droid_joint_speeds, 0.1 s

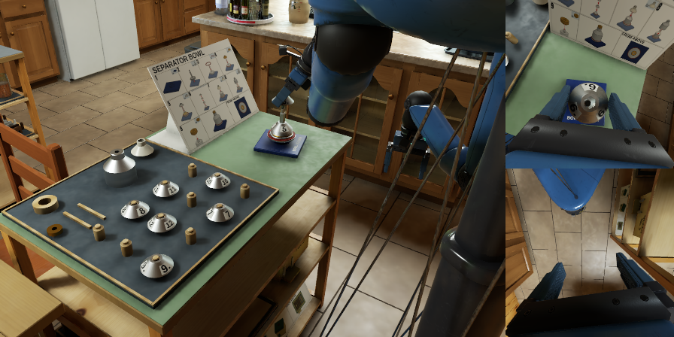R joints 17 -9 115 0 -107 31, 360 -302 878, -2 1 -100, 75 66 -1, 94. L joints -33 44 63 -32 -97 -112, 669 -29 1054, 41 36 -84, 66 -75 0, 71. Torso joints 750. Base. Camera -429 647 1579, 75 -40 -53, -45 -89 2

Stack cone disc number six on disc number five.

[0.00, 0.00, 0.00, 0.00, 0.00, 0.00, 0.00, -0.01, -0.06, -0.11, 0.01, 0.14, 0.10, 0.36, 0.000, 0.000, 0.000, 0.00]
